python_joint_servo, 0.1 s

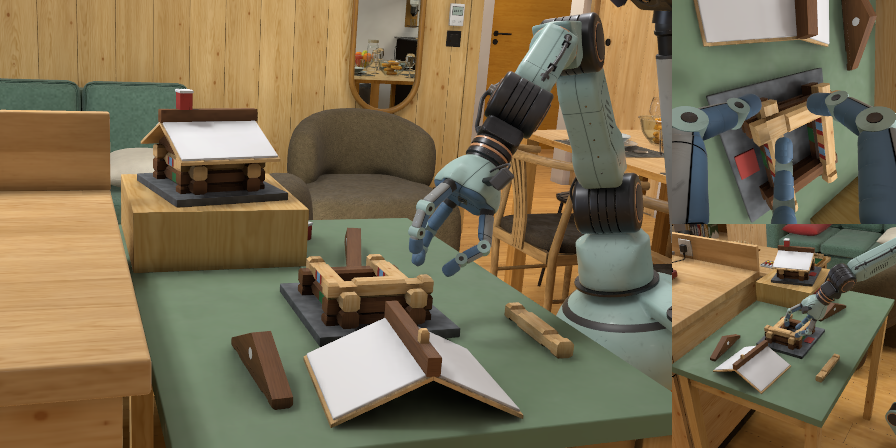R joints -56 19 82 -38 38 100, 469 504 111, 52 34 -78, 81 -49 32, 46, tips 0 -31 147, 27 15 147, -27 15 147. Torso joints 14. Base. Camera 736 1568 426, -12 -96 -25, -99 11 6
arm.servo_j([-0.973, 0.338, 1.431, -0.661, 0.669, 1.741])
arm.gripper.move(0.046)
arm.move_thumb(0.000, -0.031, 0.147)
arm.move_index(0.027, 0.015, 0.147)
arm.move_middle(-0.027, 0.015, 0.147)
torso.move(0.014)
base.move(0.000, 0.000, 0.000)

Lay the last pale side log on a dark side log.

arm.servo_j([-0.957, 0.267, 1.541, -0.444, 0.553, 1.376])
arm.move_thumb(0.000, -0.032, 0.147)
arm.move_index(0.027, 0.016, 0.147)
